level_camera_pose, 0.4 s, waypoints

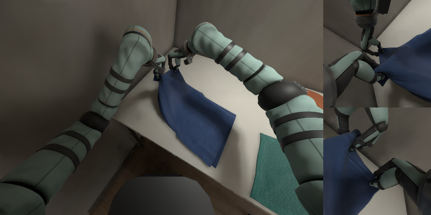R 56 352 454, -3 100 3, -76 -4 64, 4, tips 13 27 105, 18 43 106, 3 44 107. L -7 325 381, 2 100 6, -47 6 -88, 4, tips 12 -25 105, 18 -42 106, 2 -41 105. Base. Head 0 42. Camera 1233, 0 84 54, 100 0 0
R514588363497600503424496564004t500500500i500500500m500500500 L498581345502600506453506412004t500500500i500500500m500500500 B500500500 E500500

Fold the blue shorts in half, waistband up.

R518585361494600505424492564000t504535483i497480489m502486492 L504577342502600505452505412000t504465484i497523487m503513494
